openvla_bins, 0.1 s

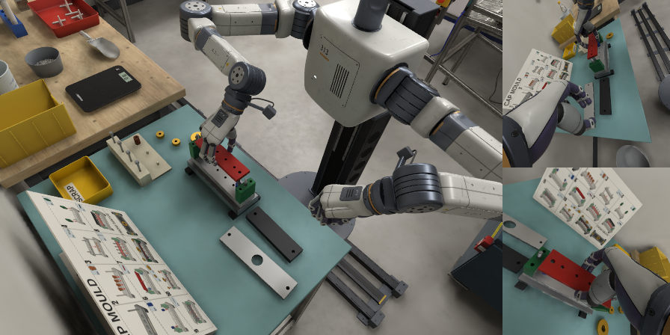R -85 -35 919, -4 61 79, -73 52 -44, 45, tips 15 14 124, 24 74 125, 7 74 125, -10 43 56, -22 42 51. L 178 109 744, -5 61 79, 93 33 -19, 28, tips 15 -25 124, 23 -69 126, 6 -68 126, -10 -40 66, -22 -39 60. Base. Camera 1709, 5 -61 -79

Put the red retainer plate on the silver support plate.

128 129 130 128 128 128 80 128 128 128 128 128 128 128 128 128 128 128 128 128 128 128 128 128 128 128 128 128 75 128 128 128 128 128 128 128 128 128 128 128 128 128 128 128 128 128 128
